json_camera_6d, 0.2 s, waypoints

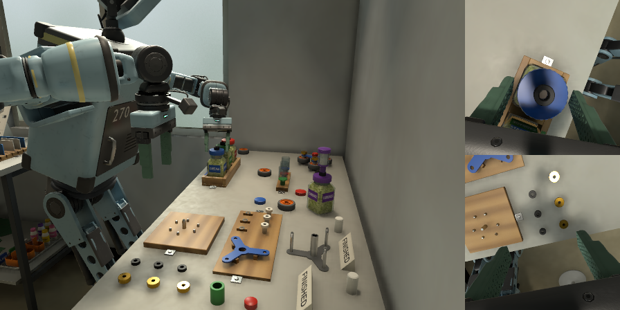R -159 22 728, 0 96 29, -24 28 -93, 80. L -60 -23 1334, -2 99 -15, -100 -2 3, 68. Base. Camera 494, 0 -96 -28
{"right": {"position": [-0.159, 0.022, 0.728], "rotation": [0.971, 0.072, -0.226, -0.237, 0.285, -0.929], "gripper": 0.080}, "left": {"position": [-0.060, -0.023, 1.334], "rotation": [-0.030, -0.147, -0.989, -0.999, -0.017, 0.033], "gripper": 0.068}, "base": [0.000, 0.000, 0.000]}

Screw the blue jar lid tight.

{"right": {"position": [-0.159, 0.022, 0.728], "rotation": [0.971, 0.073, -0.226, -0.237, 0.285, -0.929], "gripper": 0.080}, "left": {"position": [-0.060, -0.023, 1.334], "rotation": [0.096, -0.117, -0.988, -0.995, 0.027, -0.099], "gripper": 0.068}, "base": [0.000, 0.000, 0.000]}
